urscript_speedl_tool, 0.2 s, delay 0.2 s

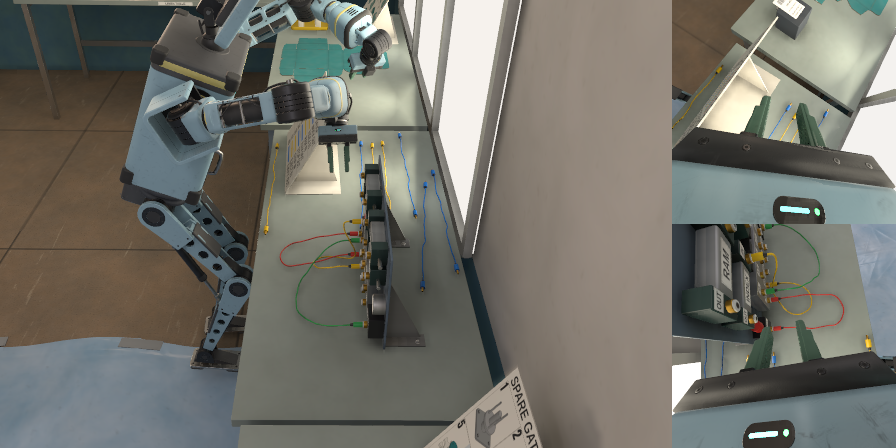R 23 968 1541, 6 77 -64, -100 1 -9, 33. L 88 890 2018, -24 76 60, 93 0 38, 37. Base. Camera 1218, 1 61 80, 100 -1 0

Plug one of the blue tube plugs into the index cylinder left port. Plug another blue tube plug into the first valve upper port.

speedl(in_tool([0.000, 0.000, 0.000, 0.00, 0.00, 0.00]), a=5) # right
rq_move(178) # right
speedl(in_tool([0.000, 0.000, 0.000, 0.00, 0.00, 0.00]), a=5) # left
rq_move(169) # left
set_base([0.046, 0.088, 0.00])
